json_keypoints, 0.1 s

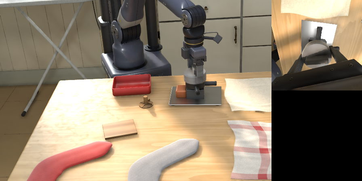R 557 138 92, 0 0 -100, 100 0 0, 80. Camera 1957 -383 840, -86 18 -47, 25 96 -9
{"arm": {"points": [556.5, 139.1, 211.8, 506.9, 138.6, 91.5, 607.2, 138.4, 92.0]}}

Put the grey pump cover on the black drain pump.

{"arm": {"points": [558.0, 137.9, 210.2, 516.7, 158.5, 90.5, 597.3, 117.3, 89.9]}}
